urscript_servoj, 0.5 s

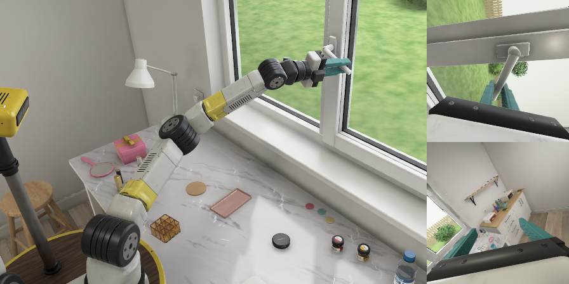R joints 35 -18 -15 121 66 88 89, 413 -239 1336, 67 70 -23, 63 -71 -32, 110. L joints -56 -68 -61 60 -115 37 -83, 102 1029 1331, 26 96 -12, 31 4 95, 20. Camera 958 -17 1906, -72 44 -54, 57 82 -10
servoj([0.6083, -0.3070, -0.2550, 2.1056, 1.1446, 1.5272, 1.5515]) # right
rq_move(0) # right
servoj([-0.9722, -1.1902, -1.0724, 1.0548, -2.0094, 0.6485, -1.4539]) # left
rq_move(209) # left

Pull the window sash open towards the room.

servoj([-1.0298, -1.2332, -0.9436, 1.0302, -2.1219, 0.5941, -1.1396]) # left
rq_move(255) # left
